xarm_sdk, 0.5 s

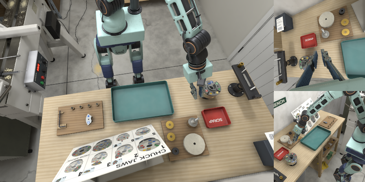R 517 343 162, 33 24 -91, 9 -97 -22, 17. Base. Camera 742 29 809, -41 5 -91, 16 99 -2
arm.set_servo_cartesian([517.3, 342.7, 162.3, -166.2, -20.0, 0.5])
arm.set_gripper_position(105)
base.move(0.0, 0.0, 0.0)

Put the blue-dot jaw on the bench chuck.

arm.set_servo_cartesian([544.7, 187.6, 170.0, -167.2, -32.1, -1.9])
base.move(0.1, 0.1, 0.0)
